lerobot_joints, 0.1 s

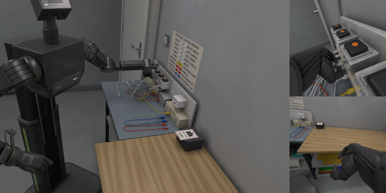R joints -53 41 45 131 95 -64 -9, 270 -316 181, -13 51 -85, 97 26 0, 14, tips 14 20 90, 14 58 91, 6 36 62, -8 34 55, -18 33 50. L joints -14 51 37 72 10 -77 111, 267 779 117, 34 28 -90, 71 -70 5, 1, tips 16 -29 90, 15 -48 92, 5 -38 52, -8 -37 47, -18 -36 42. Torso joints 781. Base. Camera 802 -714 843, -31 81 -49, 91 41 10
{"right_j1.pos": -52.7, "right_j2.pos": 41.2, "right_j3.pos": 44.9, "right_j4.pos": 131.3, "right_j5.pos": 95.3, "right_j6.pos": -64.4, "right_j7.pos": -9.0, "right_grip.pos": 18, "right_thumb_x.pos": 14.3, "right_thumb_y.pos": 20.1, "right_thumb_z.pos": 90.4, "right_index_x.pos": 14.1, "right_index_y.pos": 57.9, "right_index_z.pos": 91.3, "right_middle_x.pos": 5.7, "right_middle_y.pos": 36.3, "right_middle_z.pos": 62.0, "right_ring_x.pos": -8.3, "right_ring_y.pos": 34.3, "right_ring_z.pos": 55.1, "right_little_x.pos": -18.1, "right_little_y.pos": 32.9, "right_little_z.pos": 50.3, "left_j1.pos": -14.0, "left_j2.pos": 50.9, "left_j3.pos": 36.6, "left_j4.pos": 71.5, "left_j5.pos": 9.9, "left_j6.pos": -76.9, "left_j7.pos": 111.5, "left_grip.pos": 1, "left_thumb_x.pos": 15.6, "left_thumb_y.pos": -28.9, "left_thumb_z.pos": 90.1, "left_index_x.pos": 15.4, "left_index_y.pos": -47.7, "left_index_z.pos": 91.8, "left_middle_x.pos": 5.4, "left_middle_y.pos": -37.8, "left_middle_z.pos": 52.5, "left_ring_x.pos": -8.2, "left_ring_y.pos": -36.5, "left_ring_z.pos": 46.8, "left_little_x.pos": -18.3, "left_little_y.pos": -35.6, "left_little_z.pos": 42.1, "t1.pos": 781.0, "forward.pos": 0.0, "left.pos": 0.0, "turn_left.pos": 0.0}

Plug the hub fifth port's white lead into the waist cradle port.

{"right_j1.pos": -52.7, "right_j2.pos": 41.2, "right_j3.pos": 44.9, "right_j4.pos": 131.3, "right_j5.pos": 95.3, "right_j6.pos": -64.4, "right_j7.pos": -9.0, "right_grip.pos": 18, "right_thumb_x.pos": 14.2, "right_thumb_y.pos": 20.2, "right_thumb_z.pos": 90.4, "right_index_x.pos": 14.0, "right_index_y.pos": 57.8, "right_index_z.pos": 91.3, "right_middle_x.pos": 5.7, "right_middle_y.pos": 36.2, "right_middle_z.pos": 61.3, "right_ring_x.pos": -8.4, "right_ring_y.pos": 34.3, "right_ring_z.pos": 54.5, "right_little_x.pos": -17.9, "right_little_y.pos": 32.9, "right_little_z.pos": 50.4, "left_j1.pos": -13.4, "left_j2.pos": 51.1, "left_j3.pos": 36.0, "left_j4.pos": 70.6, "left_j5.pos": 9.8, "left_j6.pos": -76.4, "left_j7.pos": 111.5, "left_grip.pos": 0, "left_thumb_x.pos": 15.6, "left_thumb_y.pos": -39.9, "left_thumb_z.pos": 83.1, "left_index_x.pos": 17.4, "left_index_y.pos": -36.7, "left_index_z.pos": 85.8, "left_middle_x.pos": 5.4, "left_middle_y.pos": -38.5, "left_middle_z.pos": 51.7, "left_ring_x.pos": -8.2, "left_ring_y.pos": -36.6, "left_ring_z.pos": 45.9, "left_little_x.pos": -18.8, "left_little_y.pos": -35.6, "left_little_z.pos": 41.8, "t1.pos": 780.9, "forward.pos": -0.1, "left.pos": -0.1, "turn_left.pos": 0.0}
